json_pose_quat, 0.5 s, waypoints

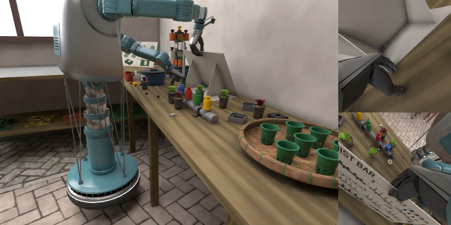R 575 -269 1000, 49 -9 -86, -85 16 -50, 0, tips 15 40 123, 24 51 125, 5 52 126. L 490 -161 775, 0 0 -100, -98 18 0, 50, tips 15 -14 125, 24 -79 126, 7 -79 125. Base. Camera -320 -1167 1078, 56 76 -34, 81 -59 1
{"right": {"position": [0.575, -0.269, 1.000], "rotation": [0.166, -0.618, 0.742, -0.200], "gripper": 0.000, "thumb": [0.015, 0.040, 0.123], "index": [0.024, 0.051, 0.125], "middle": [0.005, 0.052, 0.126]}, "left": {"position": [0.490, -0.161, 0.775], "rotation": [0.001, -0.641, 0.768, -0.001], "gripper": 0.050, "thumb": [0.015, -0.014, 0.125], "index": [0.024, -0.079, 0.126], "middle": [0.007, -0.079, 0.125]}, "base": [0.000, 0.000, 0.000]}

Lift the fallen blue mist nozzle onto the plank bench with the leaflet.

{"right": {"position": [0.569, -0.268, 1.000], "rotation": [0.181, -0.616, 0.735, -0.216], "thumb": [0.019, 0.070, 0.108], "index": [0.018, 0.032, 0.115], "middle": [0.005, 0.040, 0.119]}, "left": {"position": [0.490, -0.161, 0.774], "thumb": [0.015, -0.014, 0.124], "middle": [0.006, -0.080, 0.124]}}
